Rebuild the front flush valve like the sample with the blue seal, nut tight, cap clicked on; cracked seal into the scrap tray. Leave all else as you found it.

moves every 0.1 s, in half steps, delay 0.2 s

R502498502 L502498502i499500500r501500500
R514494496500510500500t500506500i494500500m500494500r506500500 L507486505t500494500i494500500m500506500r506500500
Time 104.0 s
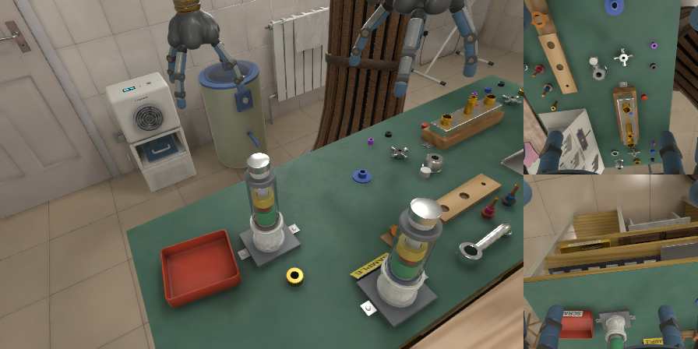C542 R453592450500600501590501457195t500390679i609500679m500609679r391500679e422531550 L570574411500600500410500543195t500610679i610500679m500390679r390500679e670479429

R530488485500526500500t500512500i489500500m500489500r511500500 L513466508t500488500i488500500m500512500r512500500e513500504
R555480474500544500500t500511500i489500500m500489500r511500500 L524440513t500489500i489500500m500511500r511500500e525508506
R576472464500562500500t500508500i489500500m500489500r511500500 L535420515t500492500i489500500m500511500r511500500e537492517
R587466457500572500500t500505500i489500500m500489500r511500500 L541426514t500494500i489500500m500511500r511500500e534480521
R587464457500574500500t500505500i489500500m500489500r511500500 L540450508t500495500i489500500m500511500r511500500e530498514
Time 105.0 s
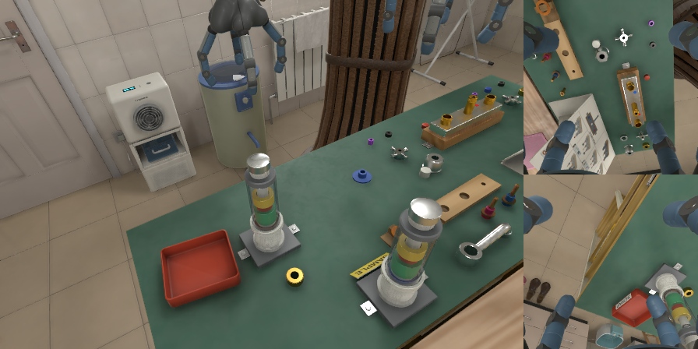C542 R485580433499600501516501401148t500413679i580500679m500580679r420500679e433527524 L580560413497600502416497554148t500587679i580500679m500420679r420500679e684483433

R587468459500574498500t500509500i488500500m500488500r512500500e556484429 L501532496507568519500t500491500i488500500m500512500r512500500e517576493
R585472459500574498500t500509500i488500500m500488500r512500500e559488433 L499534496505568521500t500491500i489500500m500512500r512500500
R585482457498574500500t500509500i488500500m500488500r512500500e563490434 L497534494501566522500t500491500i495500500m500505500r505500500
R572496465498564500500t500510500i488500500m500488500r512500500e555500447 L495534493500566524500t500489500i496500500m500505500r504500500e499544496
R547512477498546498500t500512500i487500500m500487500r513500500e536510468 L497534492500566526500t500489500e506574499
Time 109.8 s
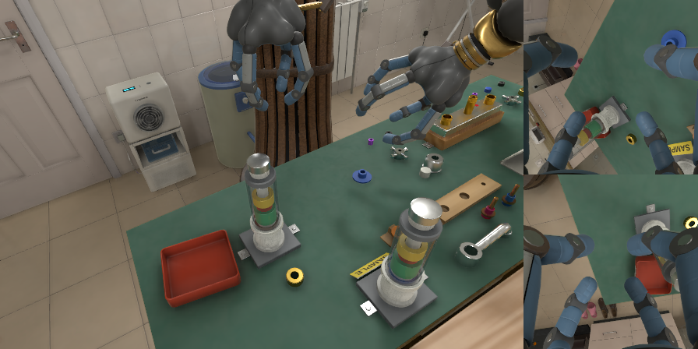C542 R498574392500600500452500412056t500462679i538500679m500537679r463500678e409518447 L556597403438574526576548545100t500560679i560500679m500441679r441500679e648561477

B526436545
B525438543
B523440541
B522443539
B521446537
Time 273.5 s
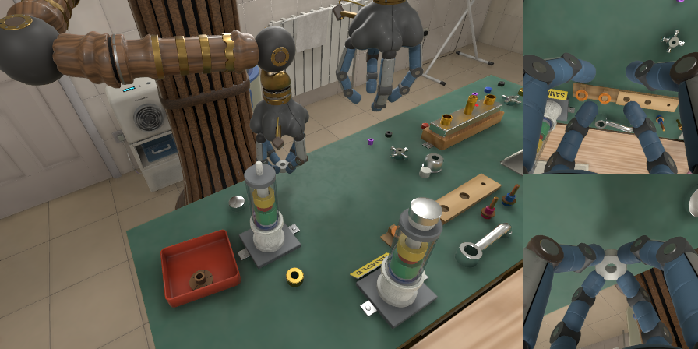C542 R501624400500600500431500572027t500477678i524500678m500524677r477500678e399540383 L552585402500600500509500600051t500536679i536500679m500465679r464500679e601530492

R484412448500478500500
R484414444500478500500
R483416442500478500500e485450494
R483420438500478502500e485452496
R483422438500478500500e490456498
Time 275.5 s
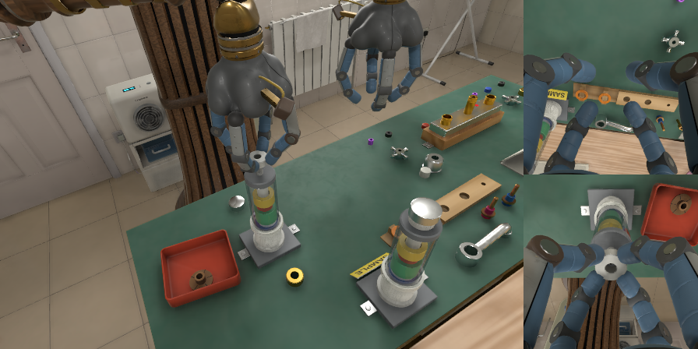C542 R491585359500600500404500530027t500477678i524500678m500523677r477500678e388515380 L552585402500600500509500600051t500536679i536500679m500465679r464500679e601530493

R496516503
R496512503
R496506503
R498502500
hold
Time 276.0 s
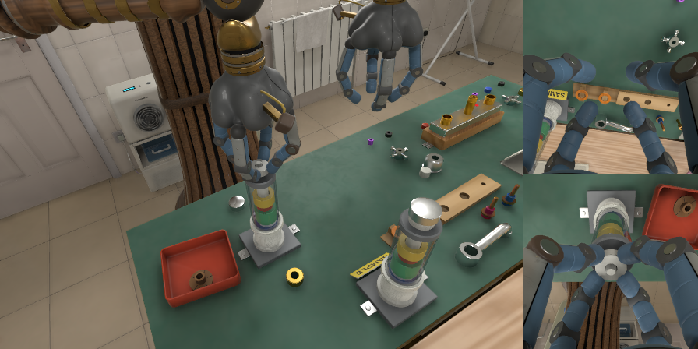C542 R491590359500600500404500530027t500477678i524500678m500523677r477500678e388518380 L552585402500600500509500600051t500536679i536500679m500465679r464500679e601530493

hold
hold
R496502501500522500500
R496502501500548500500e506498499
R496502501500570500500
R498502502500586500500
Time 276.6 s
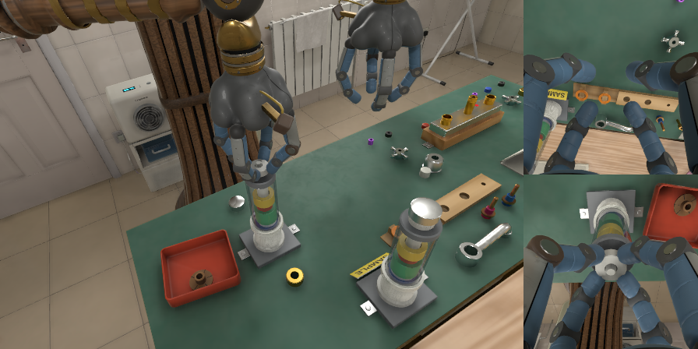C542 R491590359500600500407500536027t500477678i523500678m500524677r477500678e388518380 L552585402500600500509500600051t500536679i536500679m500465679r464500679e601530493

R498502500500592500500e506506501
R496502501500594500500
R496502503500594500500e510506501
R496502503500594500500
R498502500502594500500t500513493i481499490m499483491r520499489e508504499
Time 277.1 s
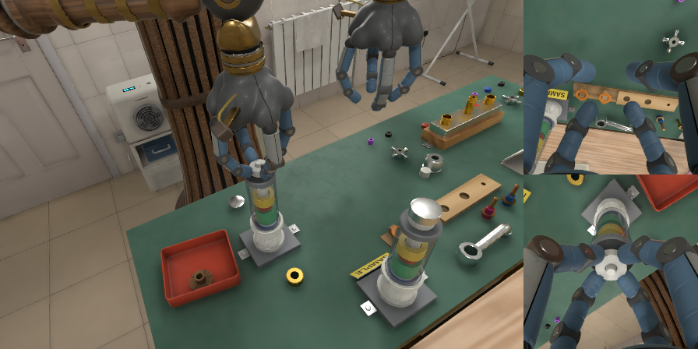C542 R491590359500600499459501591027t500477678i523500677m500524677r477500678e387518380 L552585402500600500509500600051t500536679i536500679m500465679r464500679e601530492

R496500501502594500500
R496500503500594500500e508504501
R498502502500592500500
R498502502502592500500e508506501
R496500503502594500500
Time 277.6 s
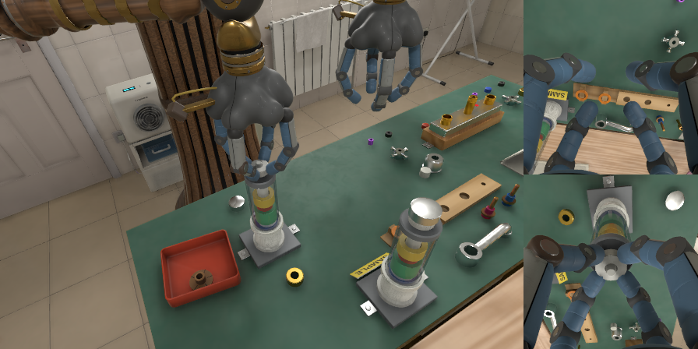C542 R491590359500600499545501589027t500477678i524500678m500524677r477500678e387519380 L552585402500600500509500600051t500536679i536500679m500465679r464500679e601530493

R498500502500594500500e508506501
R498500502500592500500
R498500502500592500500e508506501
R498500502502594498500e504502499
R498500502502594498500
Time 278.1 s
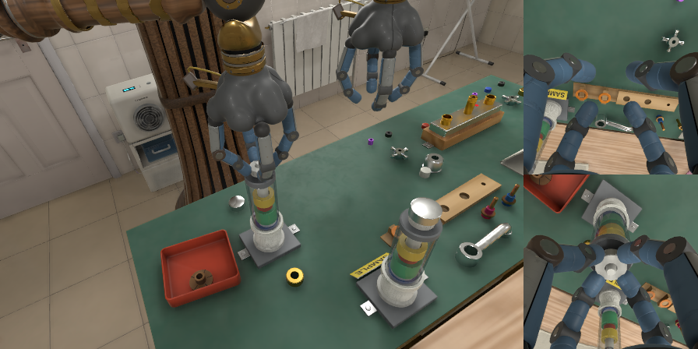C542 R491590359499600499598501521027t500477678i524500678m500524677r477500678e388520380 L552585402500600500509500600051t500536679i536500679m500465679r464500679e601529493

R498500502500592500500
R498500502500592500500e506504501
R498500502500594498500
R498500502502594498500e506510501
R498500500502592498500
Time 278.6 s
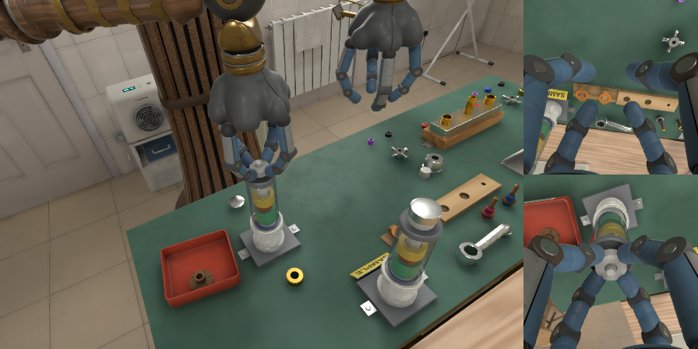C542 R491591359499600499578500438027t500477678i524500678m500524677r477500678e388520380 L552585402500600500509500600051t500536679i536500679m500465679r464500679e601530492

R498500500500592500500e508506501
R498500502500594500500
R498500502500594500500e504504499
R498500500500592498500
R498498500500592498500i481500490r520498489e504506501
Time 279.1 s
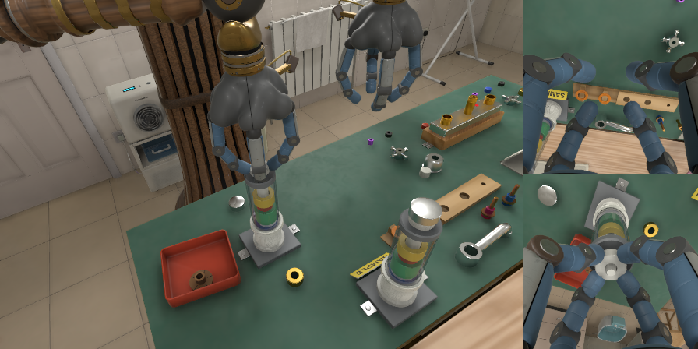C542 R491591359499600500500500400027t500477678i524500678m500523677r477500678e388522380 L552585402500600500509500600051t500536679i536500679m500465679r464500679e601530493

R498498500500594500500
R498500500500594500500e504504501
R498498500500592498500
R498498500500588500500
R498498500500572500500e506506501
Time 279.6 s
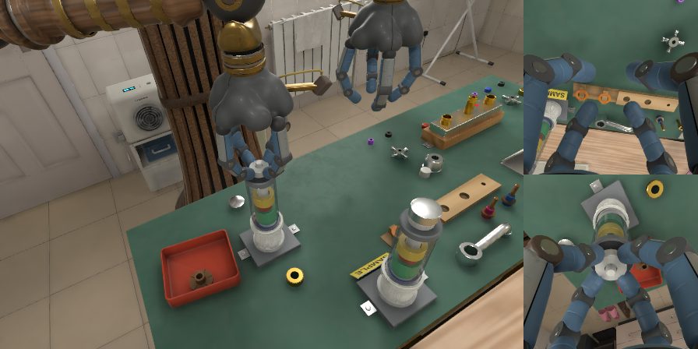C542 R491591359500600500423500437027t500477678i523500678m500523677r477500678e388523380 L552585402500600500509500600051t500536679i536500679m500465679r464500679e601530493

R498498500500552500500
R498498500498526500500
hold
hold
R496498501500492498500t500512493i483500491m500485492r518498490
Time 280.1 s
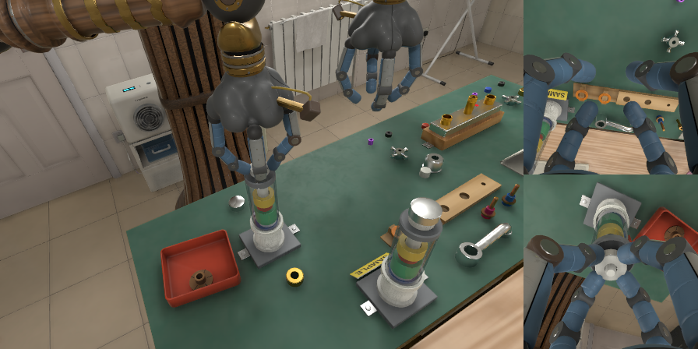C542 R491591359500600500401500489027t500477678i523500678m500524677r477500678e388524380 L552585402500600500509500600051t500536679i536500679m500465679r464500679e601530493

R496498501500484500500t500506497i492500496m500493497r508499496
R498498500500468500500t500499500i500499500m501500500r500501500
R498498502500452500500i501500500m500501500r499501500e506496501
R496500503500432500500t500498500i502500500m501501500r499500500
R496500501500414500500t500498500i502500500m501502500r499500500e502492500
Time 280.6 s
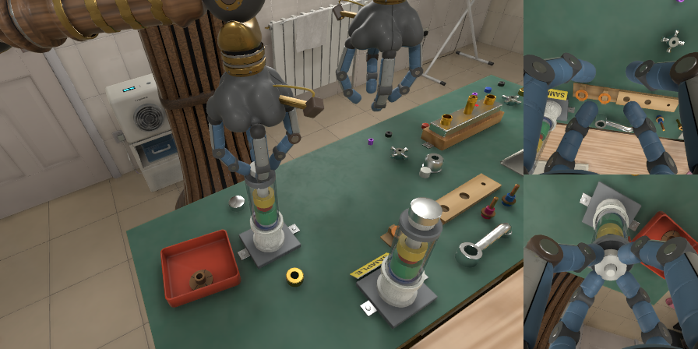C542 R491591359500600500403500477029t500476678i524501678m499525678r476500678e388524380 L552585402500600500509500600051t500536679i536500679m500465679r464500679e601530493

R498500500500408500500t500497500i503499500m501503500r497500500
R498496500498408498500m500503499r497500499e502494500
R496496503500408498500m500501500r498501499
R496498503500408500500
R496500503500408500500t500499500i501500500m500501500e510500501
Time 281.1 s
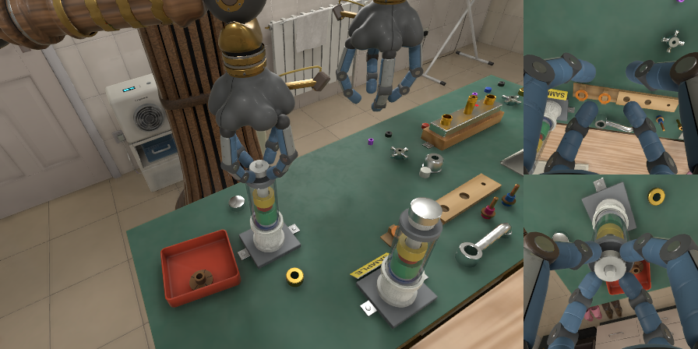C542 R491591359500600500447500415036t500472678i528500678m500528678r472499678e388522380 L552585402500600500509500600051t500536679i536500679m500465679r464500679e602530493

R498498502500406500500t500498501i502500501m500501501r499500501
R498498502500408500500m500502501r498500501e508496501
R496500503500408500500
R496498501498408500500t500499500i501500500e506496499
R496500501498408500500
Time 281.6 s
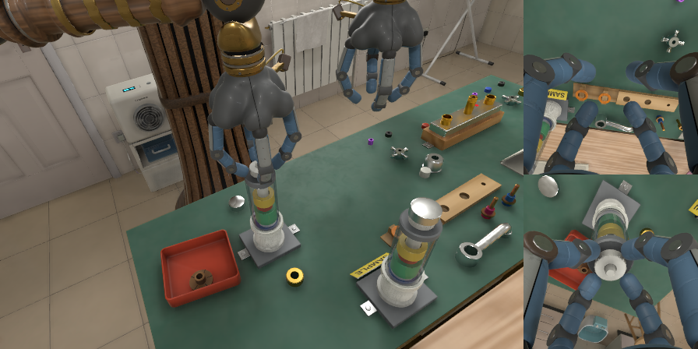C542 R491591359500600500532500405040t500470679i530500679m500530679r470500678e388521380 L552585402500600500509500600051t500536679i536500679m500465679r464500679e601530493

R498496500500408500500e508500501
R498494502500408500500e508496501
R496500503500408500500e508498501
R496500503500408500500
R498498500500408498500e506498499
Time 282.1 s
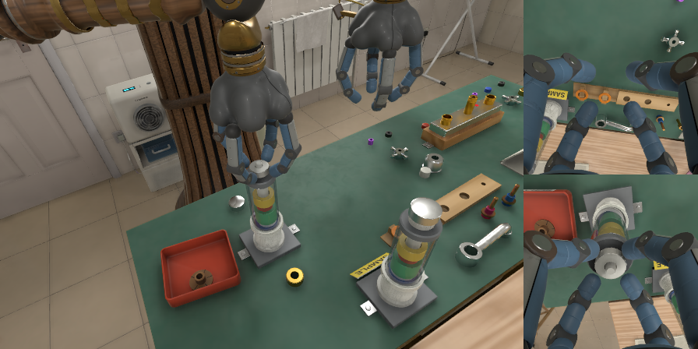C542 R491590359500600500593500464041t500469679i530500679m500530679r469500679e388520380 L552585402500600500509500600051t500536679i536500679m500465679r464500679e601530493

R498500502500408498500
R496496503498408500500e506498501
R496494501498408500500
R496500503500408500500e510500501
R496504503500408500500
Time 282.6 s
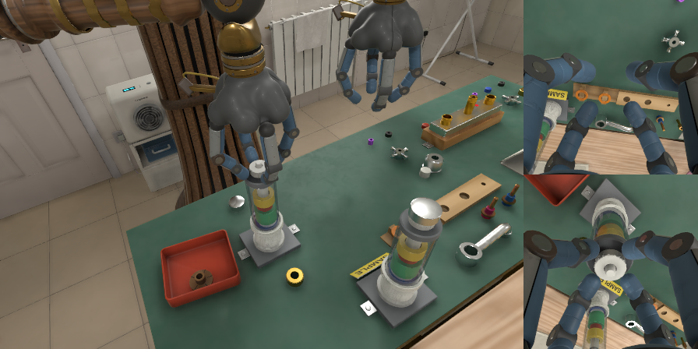C542 R491591359500600500587500549041t500469679i530500679m500530679r469500679e388519380 L552585402500600500509500600051t500536679i536500679m500465679r464500679e601530493

R498496500498408498500e504496499
R498498502500408500500
R496498503500408500500e510502501
R496496501500408500500
R496498503498408498500e504498499
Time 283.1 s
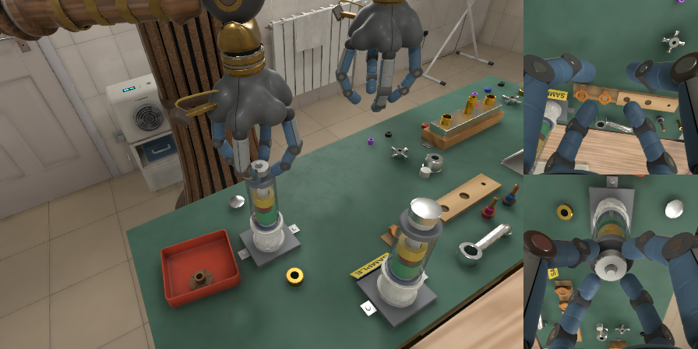C542 R491591359500600500517500599041t500469679i530500679m500530679r469500679e388519380 L552585402500600500509500600051t500536679i536500679m500465679r464500679e601531492

R496502503498408498500
R498496500500408500500e508498501
R498496500500408500500
R496500503500412500500
R496500503500428500500e504504499
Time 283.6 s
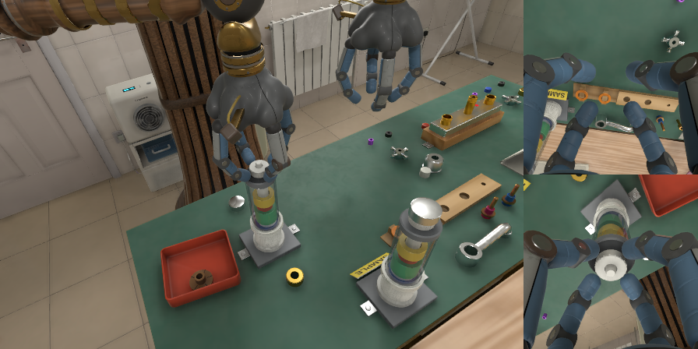C542 R491591359500600500435500576041t500469679i530500679m500530679r469500679e388518380 L552585402500600500509500600051t500536679i536500679m500465679r464500679e601530493

R498498502500448498500
R498498502500474500500
hold
R496498503500500500500
hold
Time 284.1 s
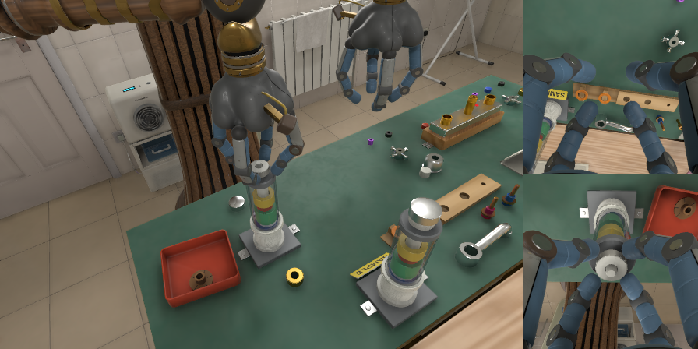C542 R491591359500600500404500527041t500469679i530500679m500530679r469500679e388518380 L552585402500600500509500600051t500536679i536500679m500465679r464500679e602531492

R496498501500502498500t500504500i496500500m500496500r503500500
R496500501500508500500t500505500i495500500m500495500r504500500
R496500501500518500500t500505500i495500500m500495500r505500500
R498498502500534500500t500504500i496500500m500496500r505500500
R498498502500552500500t500502499i496500498m500496498r504500498
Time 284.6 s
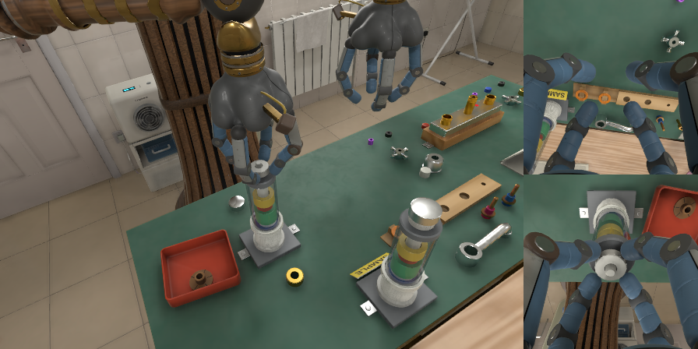C542 R491591359500600500404500530035t500473679i528500679m500527679r471500679e388518380 L552585402500600500509500600051t500536679i536500679m500465679r464500679e602531492

R496498503500572500500t500507496i488500494m499488494r511500494e506498499
R496498503500588500500t500513493i481500489m499480489r517500490
R498498502500592500500t500514493i480501489m499479489r519500490
R498496502500592500500e508504501
R498496502500592500500m499480489
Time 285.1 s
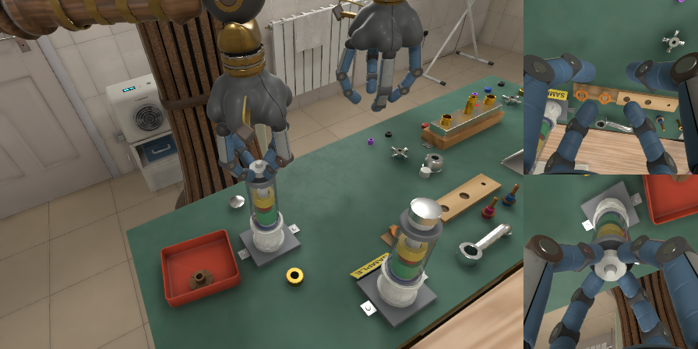C542 R491591359500600500435500576028t500476678i524499678m500524678r476500677e388519380 L552585402500600500509500600051t500536679i536500679m500465679r464500679e602531492

R498496502500592500500e506498499
R498496502500592500500
R498496502500594500500
R498496500500594500500e508502501
R498496502500592500500
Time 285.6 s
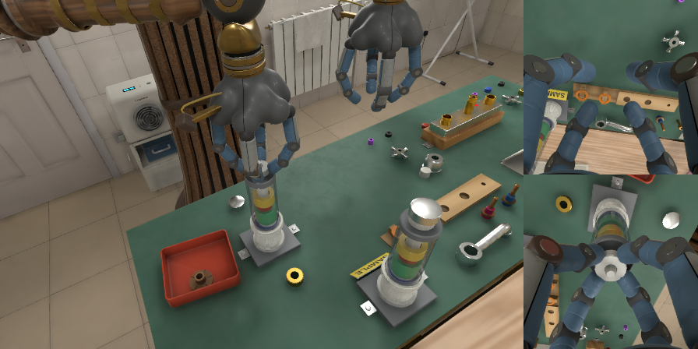C542 R491591359500600500517500599027t500477678i523500678m500523678r476500677e388519380 L552585402500600500509500600051t500536679i536500679m500465679r464500679e602531492

R498496502500592500500e504498499
R498496500500592498500
R498496500500592500500
R498496500502592500500e508502501
R498496500500592500500
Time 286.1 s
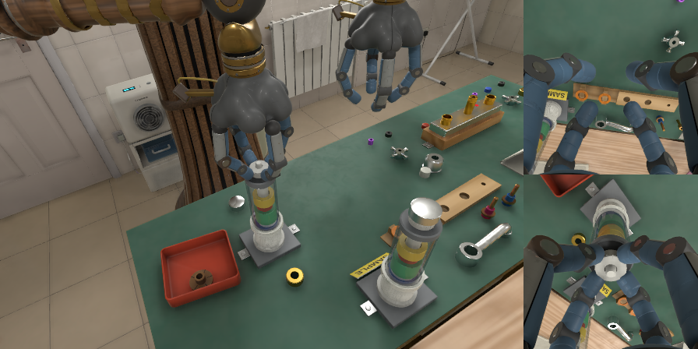C542 R491591359500600499587501549027t500477678i523500678m500523678r477500677e388519380 L552585402500600500509500600051t500536679i536500679m500465679r464500679e602532492

R498496502500594498500
R498496502500594498500e504502499
R498496500500592500500
R498496500500592500500
R498496500500592498500e504506501
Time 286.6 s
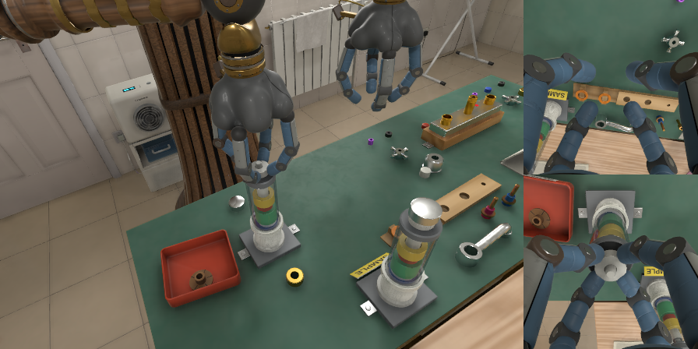C542 R491591359500600500593500463027t500477678i523500678m500523678r476500677e388519380 L552585402500600500509500600051t500536679i536500679m500465679r464500679e602531492

R496496501500592498500
R496496501500592498500e506502499
R498496500502592500500
R498496500502594500500e508506501
R498496502500594498500
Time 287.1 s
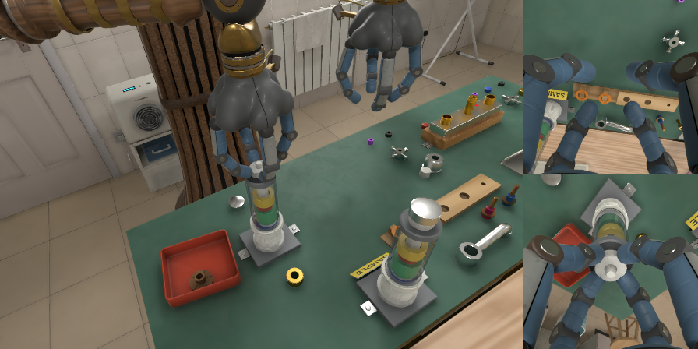C542 R491591359500600499531499405027t500477678i523500678m500523678r476500677e388520380 L552585402500600500509500600051t500536679i536500679m500465679r464500679e602531492

R496496503498592498500e502498500
R496496503500592500500
R498496500500592500500
R498496500500592498500e504504501
R496496503500592498500
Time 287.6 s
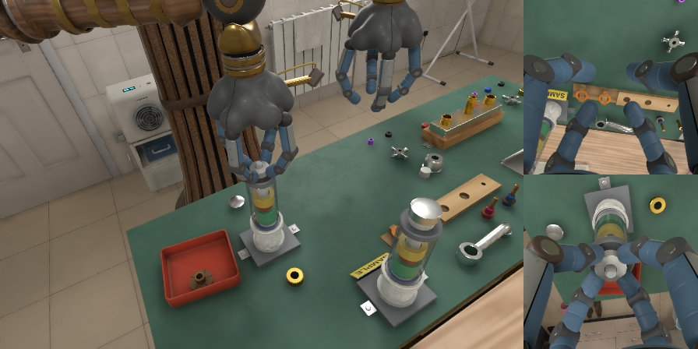C542 R491591359499600500446500416027t500477678i523500678m500523678r476500678e388520380 L552585402500600500509500600051t500536679i536500679m500465679r464500679e602532492

R496496503500584500500e506502499
R498496502500570500500
R498496502500548500500
hold
R496496503500504500500
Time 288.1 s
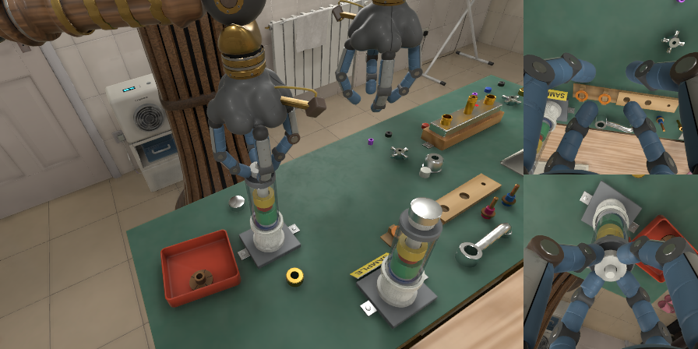C542 R491591359500600500402500480027t500477678i523500678m500523678r476500678e388521380 L552585402500600500509500600051t500536679i536500679m500465679r464500679e602532492

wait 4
R496494503
Rt500513492i482499490m501480489r517501491
hold
hold
R496494503498494498500t500508496i490500495m500489494r510501495
R498494502498484498500t500501500i499500500m500499500r501500500
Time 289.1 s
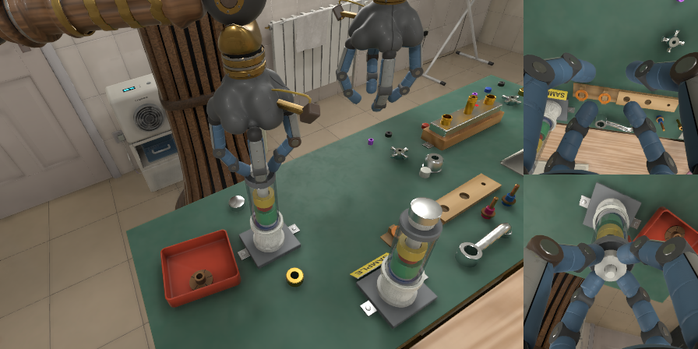C542 R491591359500600500401500489027t500477678i523500678m500523678r476500678e388522380 L552585402500600500509500600051t500536679i536500679m500465679r464500679e602532492

R498494502500468500500t500499500i501500500m500501500r499500500
R496494503500452500500t500499500i501500500m500501500r499500500
R496496503500432500500t500498499i501500499m500501499r498500499e506496499
R496500501500416500500t500497499i502500499m500502499r497500499
R498498500500408500500t500497500i503499499m500503499r497500500e504502501
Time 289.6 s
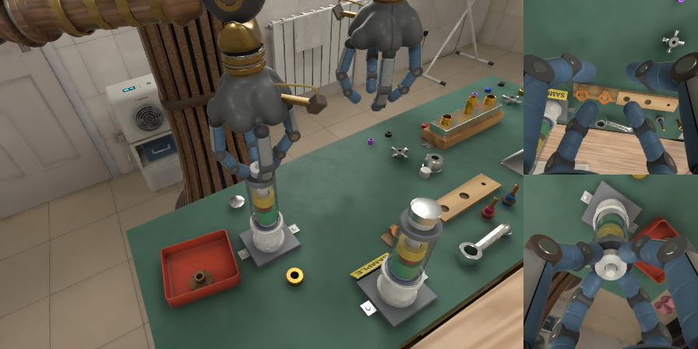C542 R491591359500600500406500467031t500475678i526500679m500526679r475499678e388522380 L552585402500600500509500600051t500536679i536500679m500465679r464500679e602531492

R498498502500408500500t500498500
R496500503500408500500m501502500e508502501
R496502503500408500500t500499501i501500501m500502501r499500501
R498498500500408500500t500499501i501500501r498501501e508500501
R496500503500408500500t500499501i501500501
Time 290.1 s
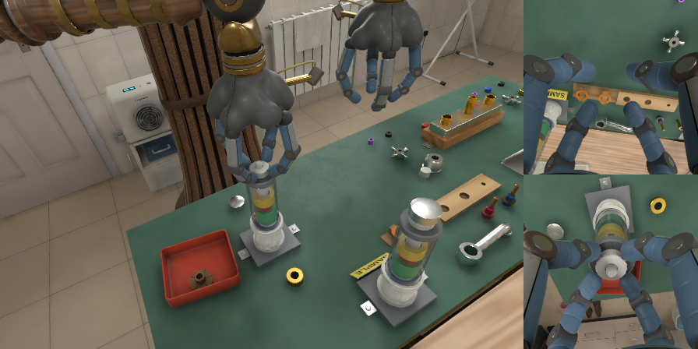C542 R491591359500600500463500407038t500471678i529500678m500529678r472499678e388521380 L552585402500600500509500600051t500536679i536500679m500465679r464500679e602531492

R498496500498408498500e502496500
R496498503500408498500t500499500i501500500
R496496501500408500500e508498499
R498496500498408500500r499500500
R498498502498408500500
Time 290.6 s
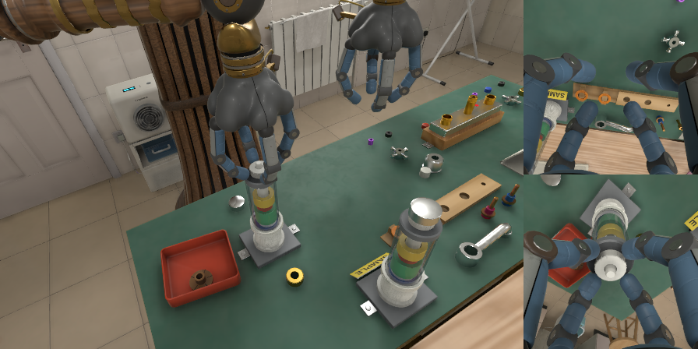C542 R491591359500600500548500412041t500470679i530500679m500530678r470500679e387521380 L552585402500600500509500600051t500536679i536500679m500465679r464500679e602532492

R496498503500408500500e508500499
R496498501500408500500
R498498500500408500500e506498501
R498500502500408500500
R496498503498408500500
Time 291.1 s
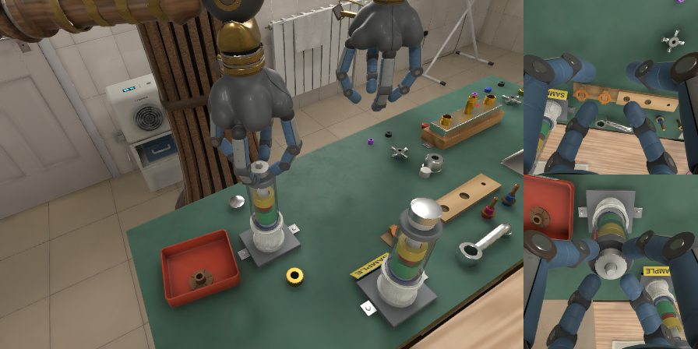C542 R491591359500600500598500481041t500469679i531500679m500530678r469500679e387520380 L552585402500600500509500600051t500536679i536500679m500465679r464500679e602532492

R496500503498408500500e506500499
R498498500500408500500
R498498502500408500500e508502501
R496498503500408500500
R496498503498408498500e504498499
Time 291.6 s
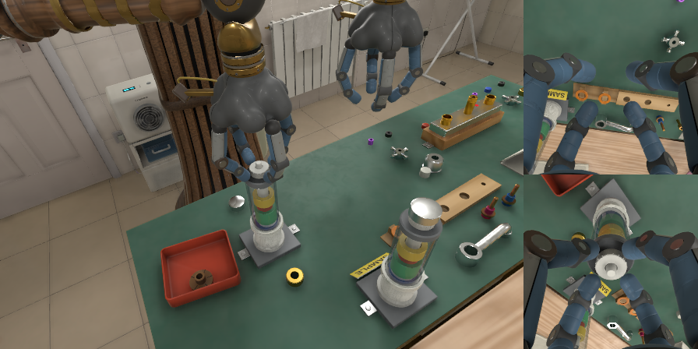C542 R491591359500600500577500564041t500469679i531500679m500530678r469500679e388520380 L552585402500600500509500600051t500536679i536500679m500465679r464500679e602532492

R496498503498408498500
R496496501500408500500
R496500501500408500500e508502499
R498500502500408500500
R498498502498408500500e506500501
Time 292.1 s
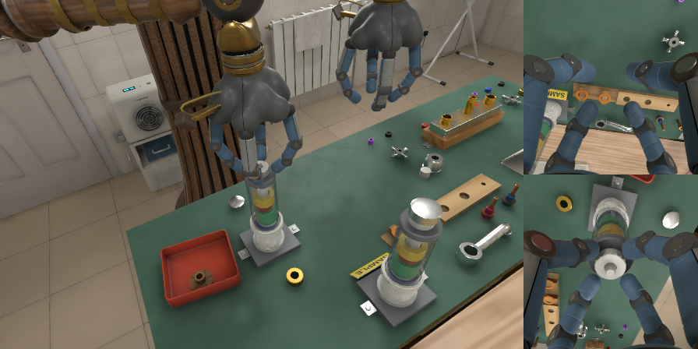C542 R491591359500600500499500600041t500469679i531500679m500530678r469500679e388520380 L552585402500600500509500600051t500536679i536500679m500465679r464500679e602532492

R496498503498408500500
R496498503500408500500e504500499
R496498503500412500500
R498498500500428498500
R498498500500448498500
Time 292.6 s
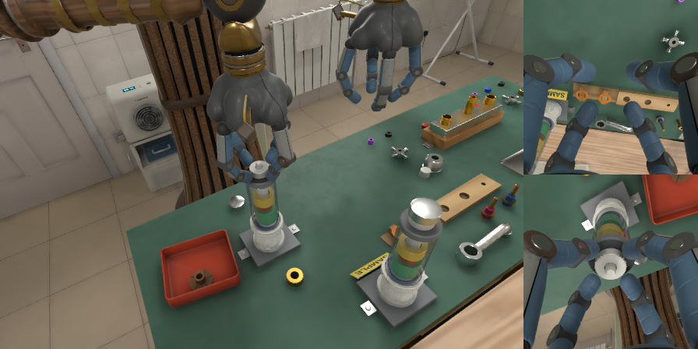C542 R491591359499600500422500563041t500469679i531500679m500530678r469500679e388519380 L552585402500600500509500600051t500536679i536500679m500465679r464500679e602532492

R496498501500474500500
hold
hold
hold
hold
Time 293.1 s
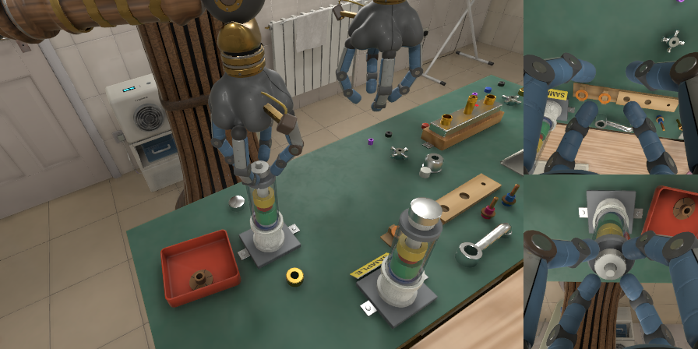C542 R491591359500600500404500527041t500469679i531500679m500530678r469500679e388520380 L552585402500600500509500600051t500536679i536500679m500465679r464500679e602532492

hold
R498500500
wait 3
R496498503500506500500t500504500i497500500m500497500r503500500e506494499
R496498503500516500500t500505500i496500500m500496500r504500500
R496498503500532500500t500505500i496500500r504500500
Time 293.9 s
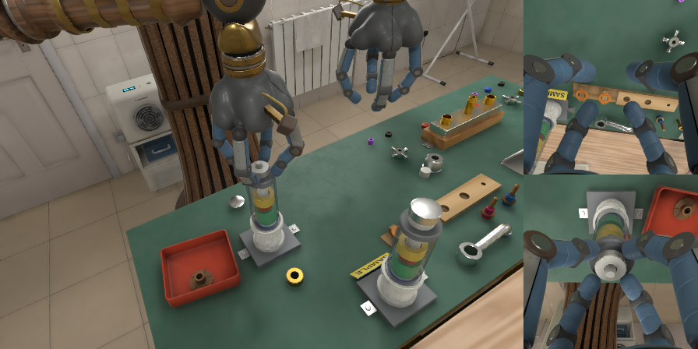C542 R491591359500600500404500528041t500469679i531500679m500530678r469500679e388520380 L552585402500600500509500600051t500536679i536500679m500465679r464500679e602532492

R498500502500548500500t500504500i496500500m500496500r505500500
R498500500500568500500t500501499i498500499m500498499r502500499e508504501
R496500503500584500500t500506497i491500496m500491496r509500496
R496498503500590498500t500511494i484500491m500483491r516499491e502500500
R498498502500592498500t500514493i480501490m499479489r520499489
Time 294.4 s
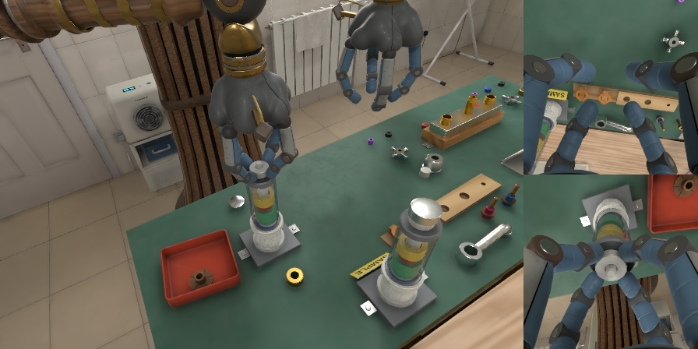C542 R491591359499600500421500561031t500475679i526500679m500526679r474500679e388520380 L552585402500600500509500600051t500536679i536500679m500465679r464500679e602532492

R498496502500592500500
R498496502500592500500e510504501
R498496502500594500500
R498496500500594500500i482500490e506498499
R498496500502592500500
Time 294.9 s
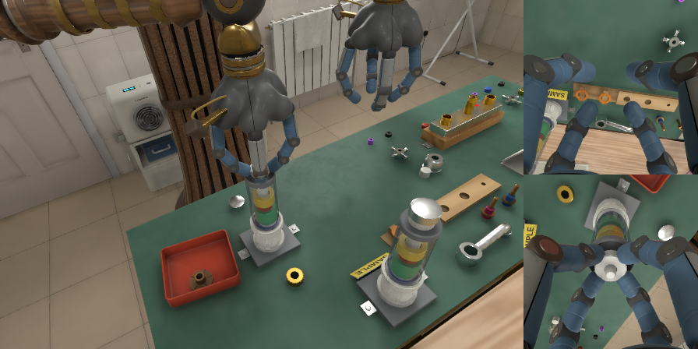C542 R491592359500600499496501600027t500477678i523500677m500524678r476500677e388520380 L552585402500600500509500600051t500536679i536500679m500465679r464500679e602531492

R498496500502592500500
R498496500500592498500e504500499
R498496502500592498500
R498496502500592500500
R498496500500592500500e510506501
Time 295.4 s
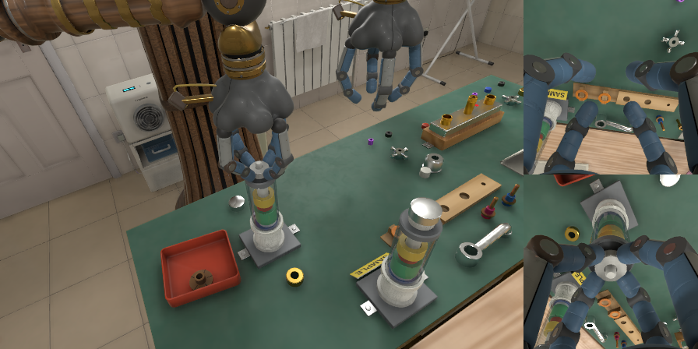C542 R491592359500600500575500566027t500477678i523500677m500524678r476500677e388520380 L552585402500600500509500600051t500536679i536500679m500465679r464500679e602532492

R498496500500592500500e508502501
R498496500500594498500e504500499
R498496500500594498500
R498496500500592500500e506506501
R498496500500592500500
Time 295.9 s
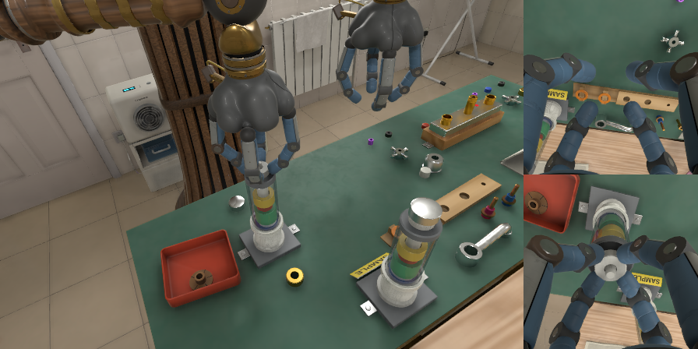C542 R491592359500600500599500484027t500477678i523499677m500524678r476500677e388520380 L552585402500600500509500600051t500536679i536500679m500465679r464500679e602532492

R498496500500592498500e504498499
R498496500500592498500
R498496500500592498500
R498496500500594498500e504504501
R496496501500594500500
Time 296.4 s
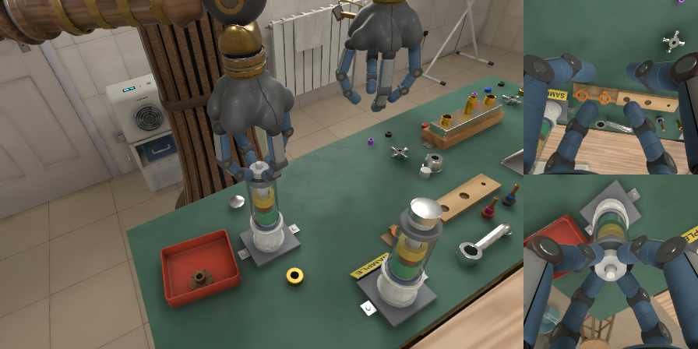C542 R491592359499600500550500414027t500477678i523499677m500523678r476500677e388521380 L552585402500600500509500600051t500536679i536500679m500465679r464500679e602532492

R496498501498592500500e506502499
R498496502498592498500
R498496500500592498500e504504501
R496498501500592500500
R496498503500594500500e506500499
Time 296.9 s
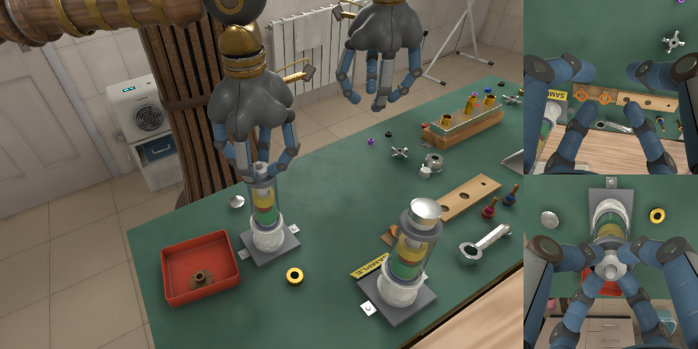C542 R491592359500600500465500406027t500477678i523500677m500524678r476500677e388522380 L552585403500600500509500600051t500536679i536500679m500465679r464500679e602533492

R498498502500594500500
R498498500500588500500m497481489r518499490
R498498500498572500500e508504501
R498498500498552500500i481503489m494481489r517496490
R498498500500528500500
